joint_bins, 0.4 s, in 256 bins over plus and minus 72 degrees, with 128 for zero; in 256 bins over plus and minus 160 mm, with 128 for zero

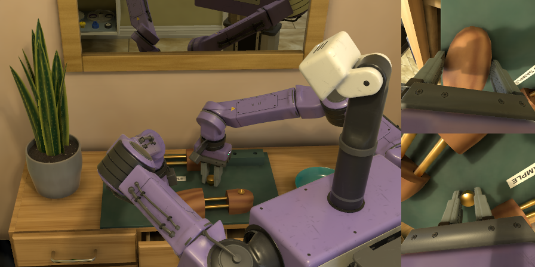R joints 99 12 60 65 88 82 -102, 595 -70 31, 0 0 -100, 82 58 0, 26. L joints 110 16 41 75 -20 -64 -67, 560 90 25, -11 -24 -97, 91 -41 0, 85. Torso joints 721. Base. Camera -552 724 1173, 68 -45 -58, -53 -85 3

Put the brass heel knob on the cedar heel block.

141 140 129 153 127 131 100 3 128 128 128 128 128 128 128 203 128 128 128 128
